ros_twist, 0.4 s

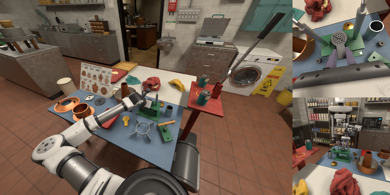R 770 69 157, 63 -20 -75, -30 -95 0, 26. Base. Head 7 41. Camera 254 10 675, 75 9 -66, 12 -99 0

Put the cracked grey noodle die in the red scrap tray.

twist: {linear: {x: -0.117, y: 0.077, z: 0.031}, angular: {x: 0.00, y: 0.00, z: 0.08}}
gripper: {position: 0.015}
cmd_vel: {linear: {x: 0.000, y: 0.000}, angular: {z: 0.000}}
head: {pan: 0.00, tilt: 0.00}
